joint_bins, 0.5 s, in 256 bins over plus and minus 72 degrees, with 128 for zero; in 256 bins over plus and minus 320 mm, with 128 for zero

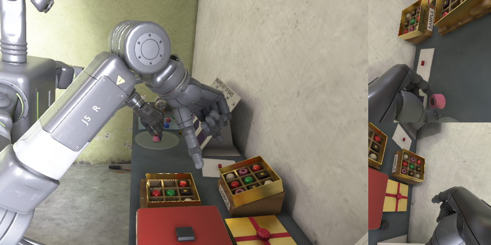R joints 76 68 -25 97 85 -90 -44, 499 -421 328, 44 -29 -85, 56 83 0, 72, tips 15 -12 123, 16 105 124, 6 44 75, -10 40 66, -21 39 60. L joints 79 54 -79 133 39 -75 28, 453 161 97, 35 31 -88, -70 71 -3, 12, tips 15 -27 125, 15 -63 126, 7 -45 64, -10 -42 57, -22 -41 52. Torso joints 233. Base. Camera 362 -856 542, 18 92 -35, 98 -16 8

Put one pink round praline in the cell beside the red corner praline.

128 128 128 128 128 128 128 191 128 128 128 128 128 128 128 128 128 128 128 128 128 128 128 132 84 123 108 121 109 141 0 128 128 128 128 128 128 128 128 128 128 128 128 128 128 128 128 128 128 128
